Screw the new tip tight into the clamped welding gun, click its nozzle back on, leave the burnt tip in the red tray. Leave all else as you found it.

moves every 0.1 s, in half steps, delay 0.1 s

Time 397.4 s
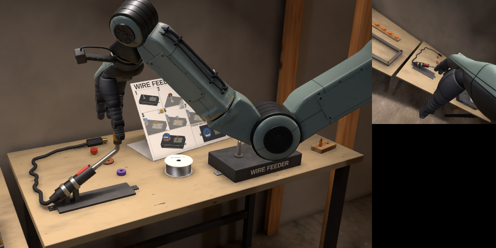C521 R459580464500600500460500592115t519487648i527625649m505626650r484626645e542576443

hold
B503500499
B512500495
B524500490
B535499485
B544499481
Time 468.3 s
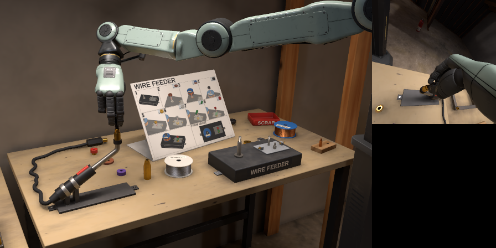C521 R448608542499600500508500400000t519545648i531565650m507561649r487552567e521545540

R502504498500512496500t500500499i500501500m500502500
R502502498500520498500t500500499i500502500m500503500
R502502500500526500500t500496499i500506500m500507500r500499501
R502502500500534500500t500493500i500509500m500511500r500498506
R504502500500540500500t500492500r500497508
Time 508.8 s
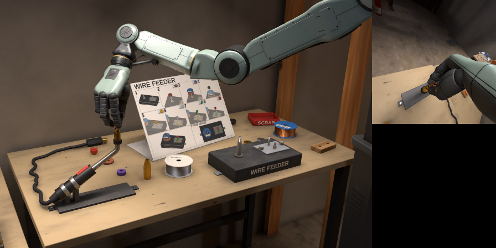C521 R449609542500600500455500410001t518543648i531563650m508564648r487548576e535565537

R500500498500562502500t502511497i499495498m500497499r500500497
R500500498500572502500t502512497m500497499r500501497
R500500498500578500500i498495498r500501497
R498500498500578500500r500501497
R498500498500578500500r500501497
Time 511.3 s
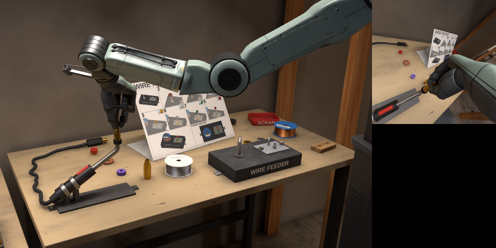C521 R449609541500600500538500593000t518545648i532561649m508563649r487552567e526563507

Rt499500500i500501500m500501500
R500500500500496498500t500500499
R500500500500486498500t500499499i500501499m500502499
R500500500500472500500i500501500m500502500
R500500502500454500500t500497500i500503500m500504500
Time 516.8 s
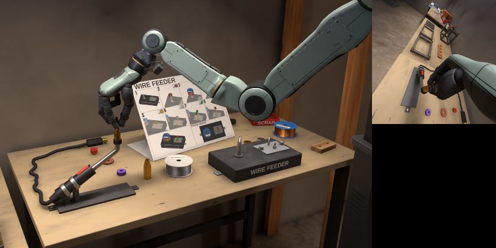C521 R449609542500600499401500483000t519544648i531561650m507563649r487550569e552587525

R498500498502574500500
R498500500502576500500
R498500500502576498500
R498500498500576498500
R498500500500578498500
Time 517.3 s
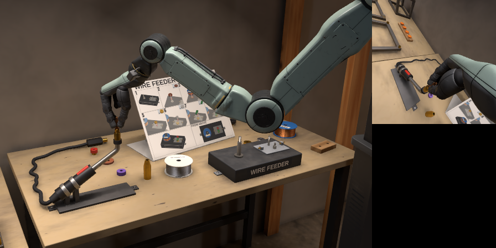C521 R449609542500600500415500553000t519544648i531561650m508562649r487552568e553589514

R498500500502578498500
R498500498502580498500
R498500498502580498500
R498500500502580498500
R498500500500578498500
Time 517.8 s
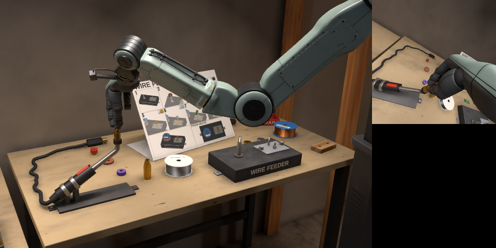C521 R449609542499600500475500597000t519544648i531561650m508562649r487552568e542581507

R498500500500570498500
R500498500500562496500
R500498500500546496500
R500498500500522498500
hold
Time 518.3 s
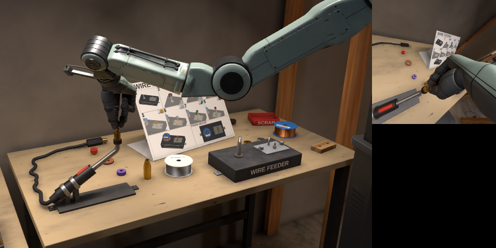C521 R449609542500600500535500593000t519544648i531561650m508562649r487552568e527564507

hold
Rt502508498i499495498m500499499r500500499
Rt501504499i499497499
R500500500t500501500i499500500m500499500r500500501
Rt500499500i500501500m500500501r500500501
Rm500501500
R500500500500492500500t500499500i500501500
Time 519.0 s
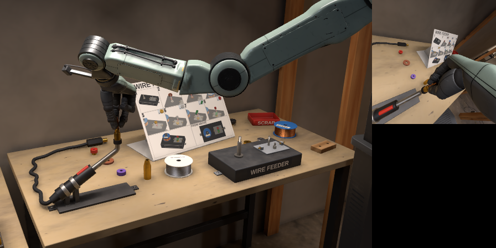C521 R449609541500600500538500593001t518543649i530563651m508563650r487552568e526563507

R500500500500480500500t500499500m500502500
R500500500500464500500t500495500i500506500m500506500
R500500500500446500500t501493500i500511499m500512500r500498505
R500500500500436500500t501495500i501516500m500513500r500499506
R502502502500430500500t501499500i500507500r500499506
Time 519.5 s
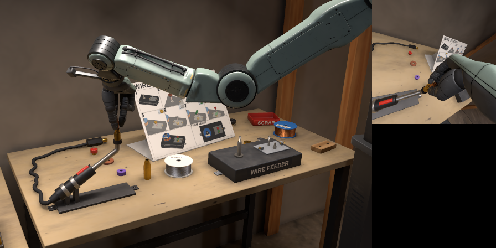C521 R448609541500600500511500599011t519539649i531568650m508569649r487551569e533572506

R502502502500426500500i500501500m500501501r500499506
R502500500500422500500m500497501r500498505
R502500500500422500500r500498504
R500500500500422502500
R500500500498424502500r500500501
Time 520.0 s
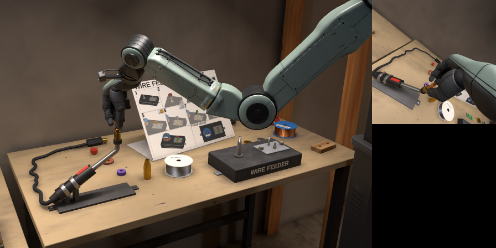C521 R449609542501600500443500582018t520538649i531575650m508575650r487549578e547586510

R500500500498424500500
R500502500498426500500
R500502500498426500500
R500500500498426500500
R500500500498426500500
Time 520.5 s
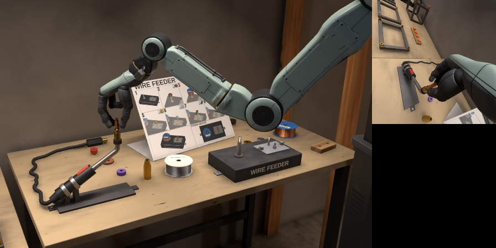C521 R449609541500600501403500523017t520538649i531575650m508574650r487549579e553589518

R500500500498426500500
R500502502498424498500
R500500502498424498500
R500500500498424498500
R500500500498428498500
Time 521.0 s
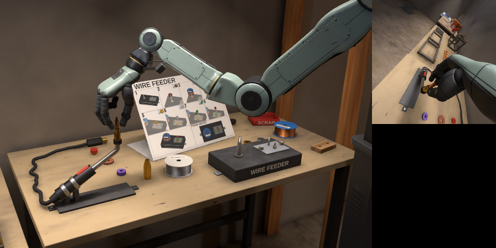C521 R449609542500600501409500459017t520538649i531575650m508574650r487549579e547582529

R500498500498434498500
R502498500498436500500
R502498500498444500500
R500498500500452500500
R500500500500456500500
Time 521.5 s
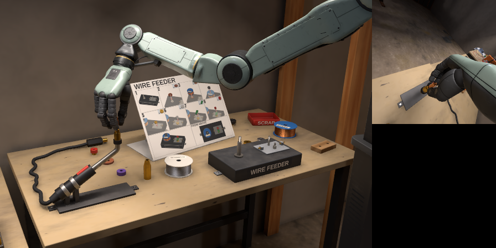C521 R449609542500600500457500410017t520538649i531575650m508574650r487549579e535565537

R500500500500462498500
R500498500500478500500
hold
hold
hold
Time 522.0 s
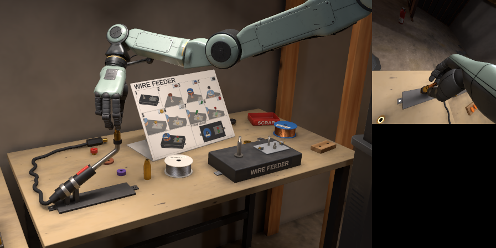C521 R448609541500600500483500401017t520538649i531575650m508574650r487549579e528552539

hold
Rt500503500i500498500m500497500
Rt500505500i500495500m500494500
Rt500505500i500495500
Rt500505500i500495500m500494500
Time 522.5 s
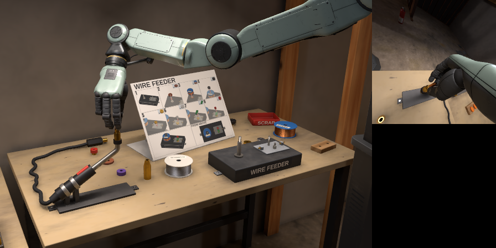C521 R448609542500600500482500402011t520541649i531572650m508570650r487549579e528552539

R500502500500502500500t500500499i500495500m500494500
Rt500499500i500495500m500494500
Ri500494500
R500500498500502500500t500502500i500499500m500499499
R500500500500514500500t501508498i499497498m500498498r500500499
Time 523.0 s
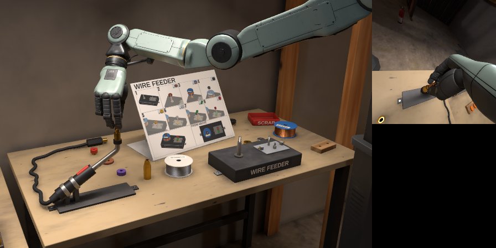C521 R448609542500600500481500402004t519541649i531565650m508563650r487549579e528553539

R500500500500528500500t501509497m500498498r500500496
R502500500500540500500t500507498i499498499
R502498498500550500500t501506498i499497499r500500496
R500498498500552500500t501507498i499496499m500498499r500500497
R500498498500554500500t502509498m500497499r500500497
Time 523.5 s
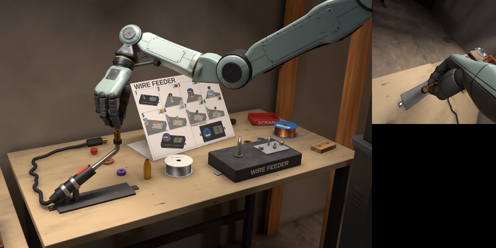C521 R449609542500600500449500414001t519543648i530564650m508562649r487549575e536566536

R500498498500566500500t502510497i499496498r500500497
R500498498500574502500t502511497i499495498m500496498r500501497
R500498498500578502500t502512496r500501497
R500498498500578500500r500501497
R500498498502578500500r500501497
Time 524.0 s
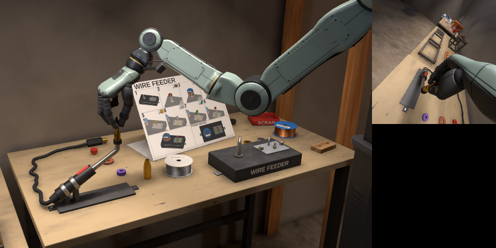C521 R449609542500600499406500465000t519544648i531564649m508561649r487550570e548583529

R500498496502576500500m499496498
R498498498502574500500
R498498498502574500500m499495498r500501499
R498498498502576500500
R498498498502576500500
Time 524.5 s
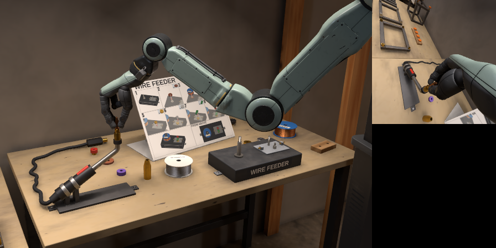C521 R449609542500600499407500536000t519544648i531564649m507561649r487551567e554590518

R498498498502576500500
R498498498502578498500
R498498498502578498500
R498498500502580498500
R498498500502580498500
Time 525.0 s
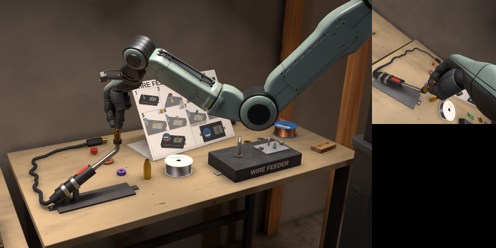C521 R449609542499600499456500590000t519545648i531564649m507560649r487551567e547586509

R498498500502580498500
R498498500500576498500
R498496500500568498500
R498496500502562498500
R498496500502542498500
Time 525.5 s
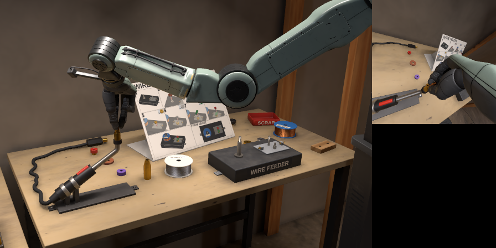C521 R449609541499600500525500597000t519545648i531564649m507560649r487551567e531570506

R500496500500518498500
hold
Rm500497498
Rt501507498i499497499m501498499
hold
R500496502m500498499
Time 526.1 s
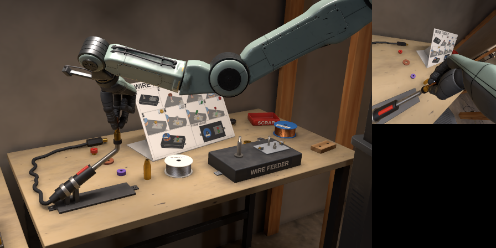C521 R449609541500600500538500592000t519545648i531564649m507561649r487551567e526563507

R498494502t501509498
Rt502510497i499496498m499496498
Rt502512496i499495498
Rm500495497
hold
R500500500
Rt502511497
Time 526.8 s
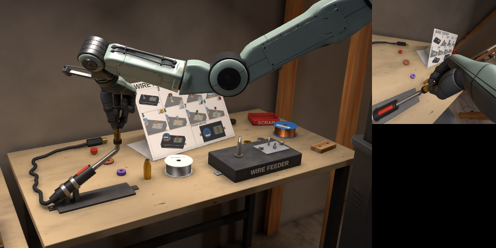C521 R449609541500600500538500593000t519545648i531564649m508561649r487551567e526562507

hold
hold
R500500500
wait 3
R500498502t501509497m500496498
R498496504t501504499i499498499m500498499
Rt500499500i500501500m500501500
R498496502500496502500
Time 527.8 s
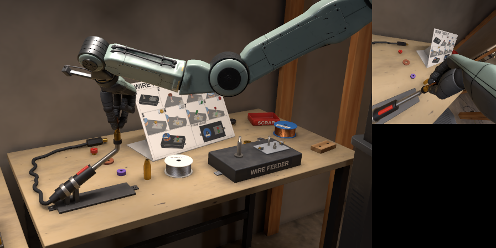C521 R449609541500600500538500593000t519544648i531564649m508561649r487551567e526562507

R498496502500486500500i500501500m500501500
R498496502500472500500t500500499i500501500m500501500
R498498502500454500500t500498500i500503500m500503500
R500498502500438502500t500494500i500507500m500509500r500499502
R500498502500432502500t501492500i500507500m500513500r500499506
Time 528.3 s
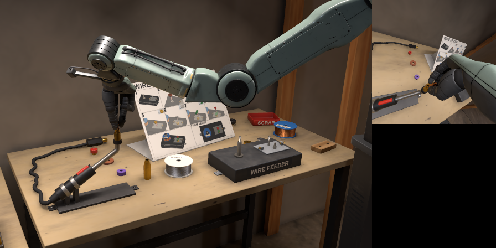C521 R449609541501600500511500599004t519542648i531567649m508564649r487551567e531570506

R500500500500428500500t501495500m500513500r500498509
R500502498500424500500t500499500m500506500r500498508
R502502500500422502500t500502501m500500501r500499506
R502500502500422502500r500499504
R502500500500422500500t500501500i500501500
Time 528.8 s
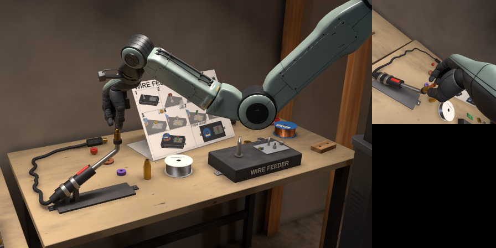C521 R448609542500600500449500586019t519537649i531573649m508576649r487549577e546585509

R502502500500424500500
R500502500498426500500
R500502500498426500500
R500500500498426500500
R500500500498426500500
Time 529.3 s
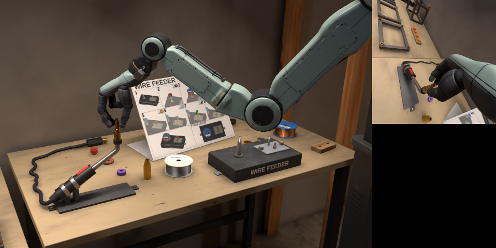C521 R449609542500600501403500523017t519538649i531574649m508575650r487548579e553589517

R500500502498426500500
R500502502498424500500
R500500500498424500500
R502500500498424498500
R502500500498426498500
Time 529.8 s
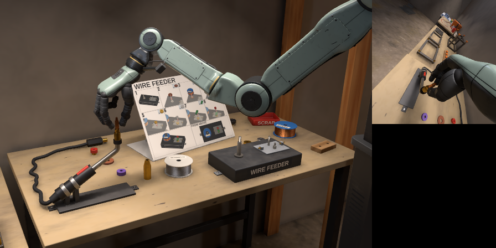C521 R448609542499600502409500459017t519538649i531574649m508575650r487548579e548583528

R500500500498432498500
R500500500498434498500
R502498500498440498500
R502498500498448498500
R500500500500454500500
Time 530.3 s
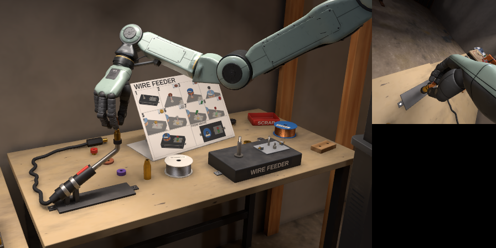C521 R448609542500600500452500412017t519538649i531574649m508575650r487548579e536566536

R500498500500458500500
R500498498500470500500
R500498498
hold
R502498502500500500500
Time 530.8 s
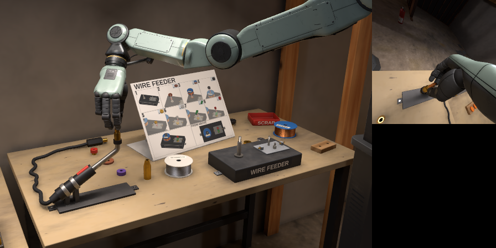C521 R448609541500600500482500402017t519538649i531574649m508575650r487548579e528552539

hold
R500500500
hold
hold
R500502498
hold
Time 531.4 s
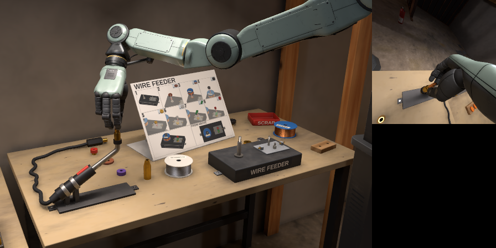C521 R448609542500600500482500402017t519538649i531574649m508575650r487548579e528552539

hold
Ri500501500
Rt500503500i500498500m500496500
Rt500505500i500496501m500495500
Rm500495500
Rt500504500i500495500m500495500
Rt500499500i500493500m500495500
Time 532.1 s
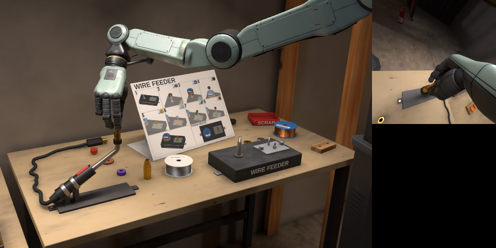C521 R448609541500600500482500402010t519541649i531571650m508570650r487548579e528552539

R500502500500502500500m500495500
Ri500494500m500495500
R500500500500502500500t500504499i499498499m500499499
R500498500500514500500t501510498i499497498m500498498r500501498
R502500500500528500500t501510498i499497498m500498498r500500496
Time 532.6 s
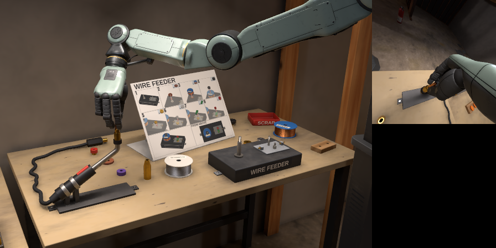C521 R448609541500600500479500402004t519541649i531564650m508564650r487548579e528553539

R502500500500540500500t501508499i499497499m500499500
R500500498500548500500t501507498m500499500r500500496
R500500498500552500500t501508497i499496498m500498499r500500497
R500500498500556500500t502510497i499495498m500497499r500500497
R500500498500566500500t502511496m500497498r500501497
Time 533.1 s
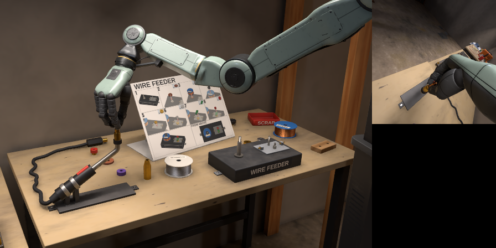C521 R449609542500600500440500420001t519544648i531564650m508563649r487548574e538569536

R500500498500574502500t502512496i499495498m500497498r500501497
R500500498500578502500t502513496r500501497
R500498496500578500500r500501497
R498498496500578500500m499496499
R498498496502576500500r500501498
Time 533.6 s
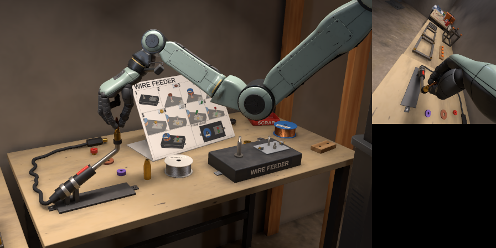C521 R449609542500600499404500472000t519545648i531564649m508563648r487550570e550585527

R498498496502574500500
R498500498502574500500m500496498r499502499
R498498498502574500500
R498498498502576500500
R496498498502578500500
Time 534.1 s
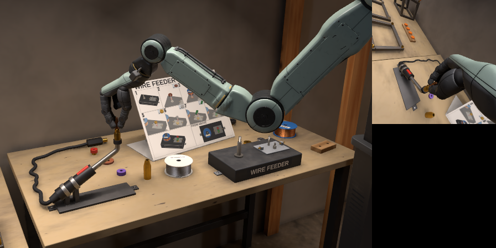C521 R449609542500600499413500549000t519545648i531563649m508562649r486552567e554590516

R496498498502578498500
R496498498502578498500
R498498498502580498500
R498498500502580500500
R498498500502578500500
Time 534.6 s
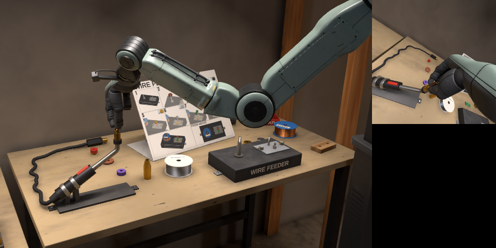C521 R449610541499600500470500595000t519545648i531563649m508562649r486552567e544583508

R498498500500574498500
R498498500500568498500
R498498500500562498500
R498498500500544498500
R500498502500520498500
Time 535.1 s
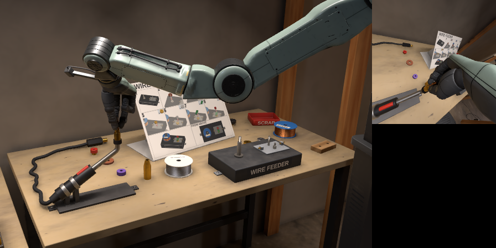C521 R449610541499600500530500595000t519545648i531564649m508563649r486552567e529566506

hold
hold
Rt502506498i499497499m500497498
R500498500t500502500i500499500m500499500
Rt500499500i500501500m500501500
